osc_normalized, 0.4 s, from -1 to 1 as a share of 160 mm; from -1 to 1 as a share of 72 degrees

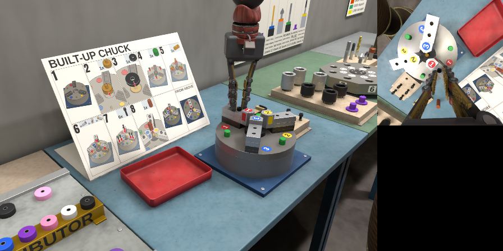R 518 239 153, 0 0 -100, 50 86 0, 17. Camera -93 780 507, 75 -47 -47, -53 -85 1

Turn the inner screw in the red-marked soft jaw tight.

[0.005, 0.025, -0.007, 0.000, 0.000, 0.541, 0.87]
